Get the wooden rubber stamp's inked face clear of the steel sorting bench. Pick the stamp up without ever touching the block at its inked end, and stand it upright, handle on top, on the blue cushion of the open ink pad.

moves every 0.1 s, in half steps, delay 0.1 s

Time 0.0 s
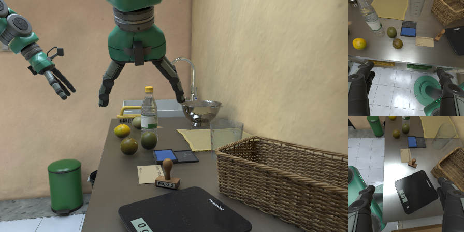C511 R482514370500582557599491513126t500425646i512574647m488574647e436450287 L407521463556582515524501403126t500575645i512426647m488426647e331454401

hold
R501502508t500506500i500494500m500494500
R506506523498500500500t500512500i500489500m500489500
R511514545494500501500i500489500m500489500
R517524568492502501500t500510499i500490499m500490499
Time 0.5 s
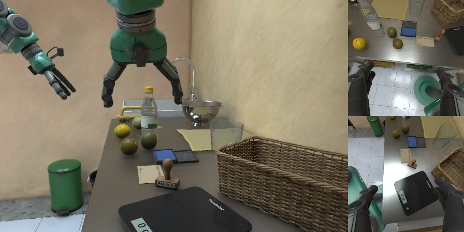C511 R483514373500583556599491513115t500433646i512565647m488565647e437449289 L407521463556582515524501403126t500575645i512426647m488426647e331454401

R521534587492502503500t500507500i500489500m500489500
R522540595490502503500t500506500i500489500m500489500
R522550597490502503500t500505500i500488500m500488500
R520556597490504501500t500506500i500489500m500489500
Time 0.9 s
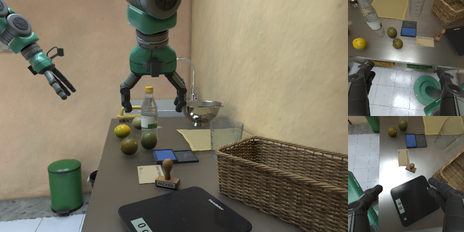C511 R487522391498587549599495513094t500442646i512553647m488553647e446447308 L407521463556582515524501403126t500575645i512426647m488426647e332454401

R520562591490504501500t500507500i500489500m500489500
R521566587490504501500t500508500i500488500m500488500
R519572581490502503500t500509500i500495500m500495500
R517578570492502503500t500509500i500495500m500495500
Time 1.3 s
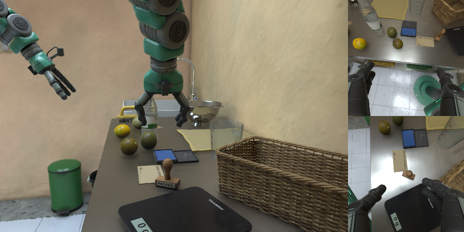C511 R491535410498591541599497511072t500450646i512540647m488540647e454449332 L407521462556582515524501403126t500575645i512426647m488426647e332454401

R512578554492502501500t500509500i500497500m500497500
R508570535494502501500t500508500
R504556521496502502500t500507499i500491499m500491499
R503538510496502502500t500501500i500499500m500499500
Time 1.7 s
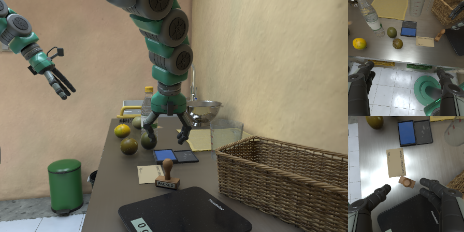C511 R494550420496593536599500510059t500461646i512536647m488536647e461455349 L407521462556582515524501403126t500575645i512426647m488426647e332454401

R502520504t500506499i500497499m500497499
Rt500501500i500503500m500503500
R500502500
Rt500498500
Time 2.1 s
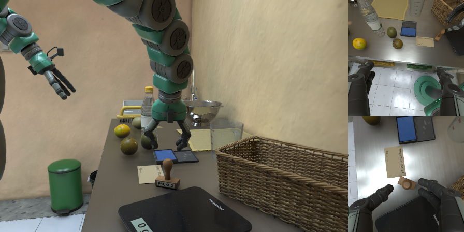C511 R494554421496594534600500510053t500464645i512534646m488534646e463458353 L407521462556582515524501403126t500575645i512426647m488426647e331454401

Rt500501500i500500501m500500501
R500506500t500501500
R500518500t500510499i500493499m500493499
R500532500t500502500i500497499m500497499
R500544500t500507499i500493499m500493499
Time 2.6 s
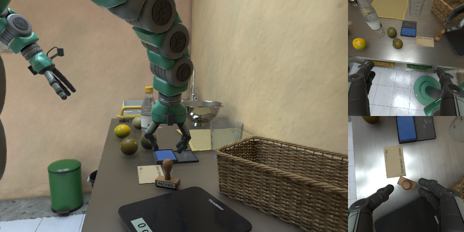C511 R494556421496594534600500510047t500468645i512532646m488532646e463458353 L407521462556582515524501403126t500575645i512426647m488426647e331454401

R500548500t500517495i500486497m500486497
R500544500t500499501i500500501m500500501
R500534500
R498522500
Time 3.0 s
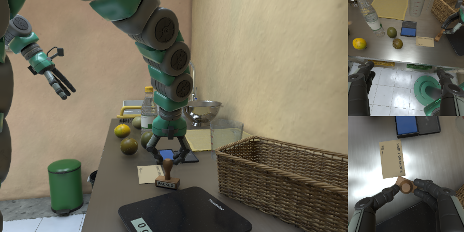C511 R494565421496594535600501510032t500476644i512525646m488525646e466462356 L407521462556582515524501403126t500575645i512426647m488426647e331454401

R498510500
Rt500499500i500501500m500501500
hold
R502500500
hold
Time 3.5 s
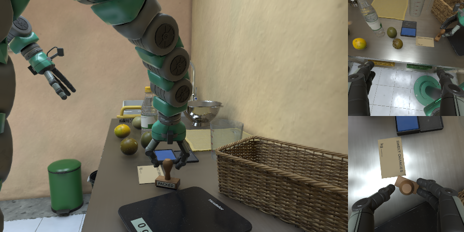C511 R494568421496594534600500510045t500469646i512530647m488530647e467464356 L407521462556582515524501403126t500575645i512426647m488426647e331454401

hold
Rt500504500i500496500m500496500
Rt500505500i500494500m500494500
Rt500505500
Rt500505500i500494500m500494500
Rt500505500i500494500m500494500
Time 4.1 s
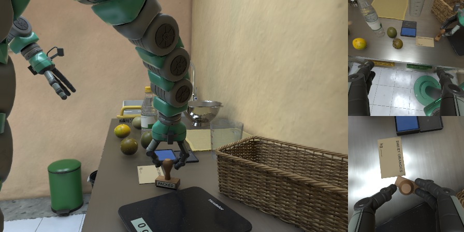C511 R494568421496594534600500510036t500473646i512526647m488526647e467464356 L407521462556582515524501403126t500575645i512426647m488426647e331454401

Rt500505500i500494500m500494500
Rt500505500i500494500m500494500
Rt500505500i500497500m500494500
Rt500500499i500500499m500494500
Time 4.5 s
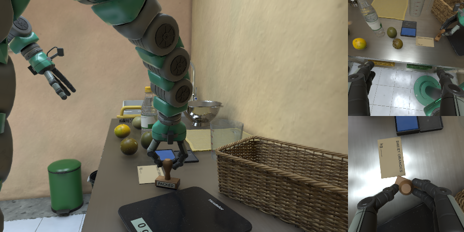C511 R494568421496594534600500510025t500478646i512520647m488519647e467464356 L407521462556582515524501403126t500575645i512426647m488426647e331454401

Rt500505498i500496498m500497498
Rt500510496i500491497m500494497
Rt500512496
Rm500494498
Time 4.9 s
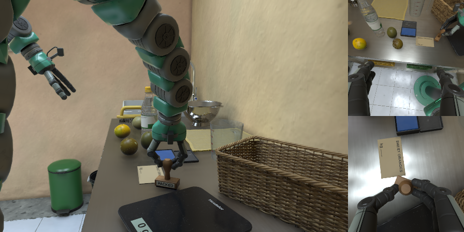C511 R494568421496594534600500510023t500478645i512519646m488518647e467464356 L407521462556582515524501403126t500575645i512426647m488426647e331454401

Rt500510497
Rm500493498
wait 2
R500486502t500511497i500491498
R499470508500504500500i500491497m500492497
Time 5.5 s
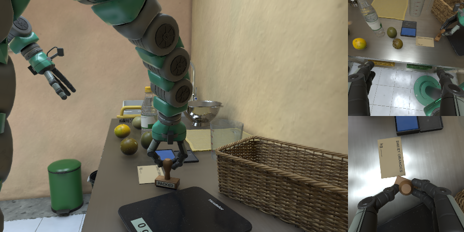C511 R494568421496594534600500510023t500479645i512519647m488518647e467464356 L407521462556582515524501403126t500575645i512426647m488426647e331454401

R497456528500514500500
R495452550500526500500t500511496i500490497
R495460568500534500500
R494472574500536500500t500512496m500492497
